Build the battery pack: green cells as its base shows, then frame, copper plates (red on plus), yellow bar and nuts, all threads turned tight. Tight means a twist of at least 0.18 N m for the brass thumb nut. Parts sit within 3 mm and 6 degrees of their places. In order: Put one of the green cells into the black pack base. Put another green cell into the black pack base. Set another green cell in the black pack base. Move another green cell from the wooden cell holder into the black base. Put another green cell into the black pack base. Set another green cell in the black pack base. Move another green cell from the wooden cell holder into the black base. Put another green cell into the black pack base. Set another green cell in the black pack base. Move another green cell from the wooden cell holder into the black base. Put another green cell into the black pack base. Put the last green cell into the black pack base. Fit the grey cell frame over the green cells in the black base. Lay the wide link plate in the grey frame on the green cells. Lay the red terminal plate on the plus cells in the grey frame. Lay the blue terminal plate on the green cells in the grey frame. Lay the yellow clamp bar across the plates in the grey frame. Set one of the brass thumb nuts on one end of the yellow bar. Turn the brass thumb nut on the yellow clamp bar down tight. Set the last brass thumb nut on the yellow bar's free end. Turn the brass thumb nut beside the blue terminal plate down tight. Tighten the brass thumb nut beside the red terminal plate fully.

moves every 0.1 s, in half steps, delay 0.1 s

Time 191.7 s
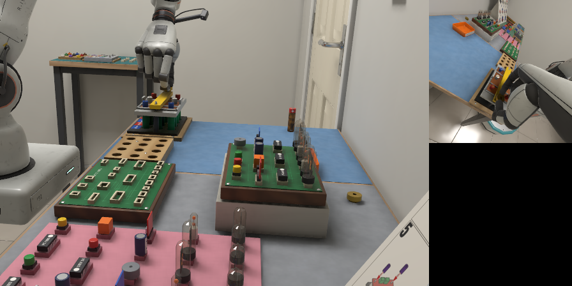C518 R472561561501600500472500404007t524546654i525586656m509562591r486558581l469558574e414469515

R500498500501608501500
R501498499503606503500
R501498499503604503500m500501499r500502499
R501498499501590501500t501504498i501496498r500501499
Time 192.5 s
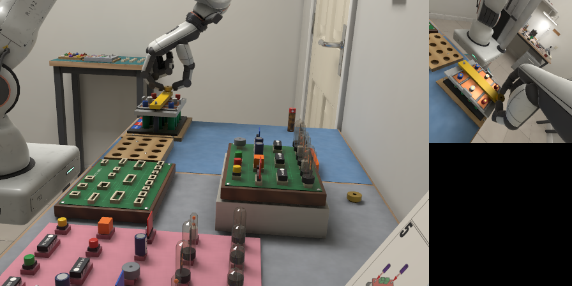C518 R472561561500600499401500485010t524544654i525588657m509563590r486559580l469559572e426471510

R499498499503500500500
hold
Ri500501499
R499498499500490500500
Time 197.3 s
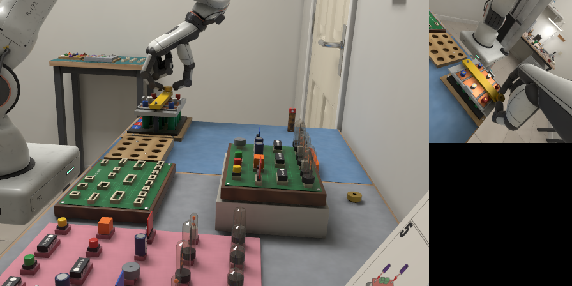C518 R472561561500600500404500471011t524543654i525589656m509563589r486559580l469559572e426472511

R496498499499406499500
R496498499499400499500r500500502l501500502
R497498497499396499500
R499498496497396497500t501500500m500500503r500499503l500500502
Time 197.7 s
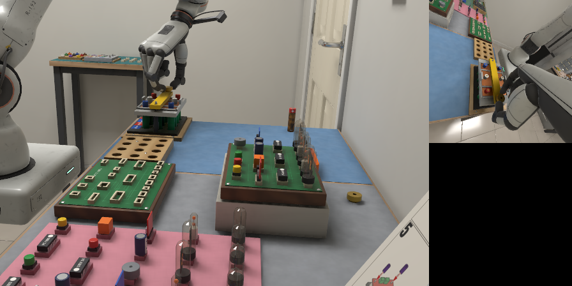C518 R472561561500600501446501416011t523543654i525589656m509562593r486558583l469558575e420471515

R500498497497394497500i500501500m500500507r500498504l501497504
R499496499497394497500r500498504
R497496497499394499500r500500503l501499503
R500496497499394499500m500500502r500500502l500500502
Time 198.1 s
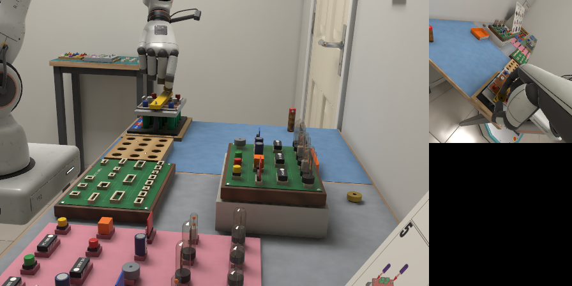C518 R472561560499600500523500403012t524543654i525590656m509562600r486556588l470555579e408464510

R500496497500394497500m500500503r500500503l500500502
R500496497500396497500m500500503l500500502
R500496497501396499500r499500502l501500502
R499498499503402497500m500500502r499501502l501500502
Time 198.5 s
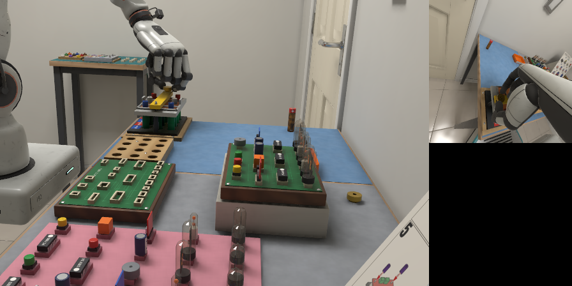C518 R472561560499600499586500448012t524543654i525591656m509562603r486556591l469555582e395457493

R499498499503414497500t500505500i500495500m500500503r500501503l500500503
R499496499503434497500l500500502
Rt500499500i501495500r500500501
R500496497504512499500t500500499i501498499m500501500
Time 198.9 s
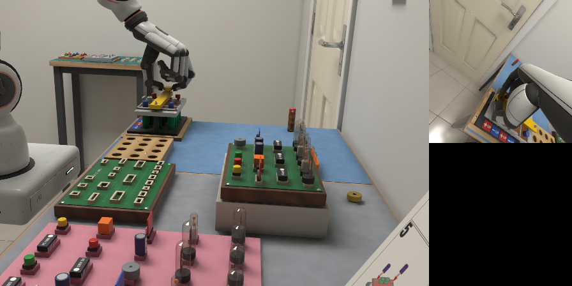C518 R473561560500600499600500502008t525545655i525588657m509561605r486557594l470555585e385456477

R500498497503550500500t500504498i501495497m500500497r500500497l501501497
R499500499501578501500t501508497i501492496m500499495r500500496l501501496
R497500500500594500500t501508497i501492496m500500495r500500496
R497498500497600500500t501509497i501492496m500500495r500500496l501501496
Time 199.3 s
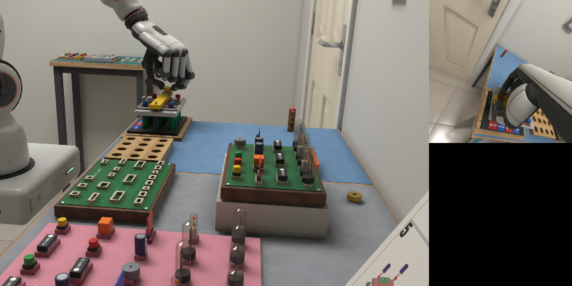C518 R472561560500600501592501461007t525546654i525587656m509561602r486557591l470556581e389456483

R499498501499604501500m500500495r500500496
R499500501499608501500m500500496r500501496l501501497
R500500500499606501500m500500496r500501496l500501497
R500500500500606503500m500500496r500501496l500500497
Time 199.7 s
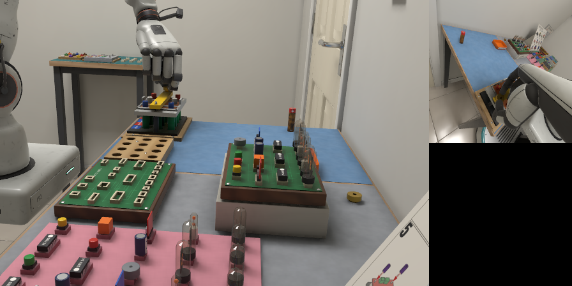C518 R472560560501600500538500407006t525546654i525586656m509561596r486558586l470557577e401460503

R500500500500606503500m500500496r499501496l500501497
R500500500500606503500
R501500499500608503500m500501497r499501497l500501498
R501500499501606501500
